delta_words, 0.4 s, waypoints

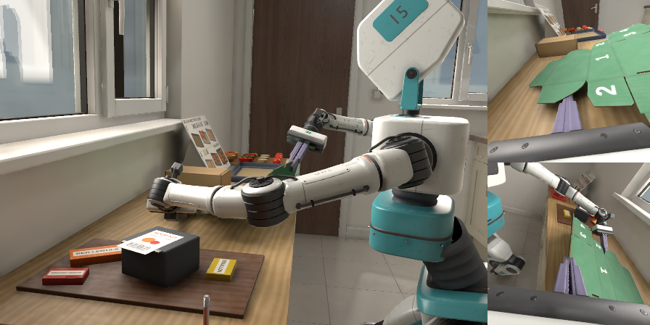R 158 224 1322, -44 55 -71, -90 -24 37, 3. L -171 361 1211, 7 46 88, 100 0 -8, 0. Base. Camera 1163, 1 16 99, 100 -3 0

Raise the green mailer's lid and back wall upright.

R down 22 close 3 L right 6 up 19 away 36 tipaway 6 B500500500
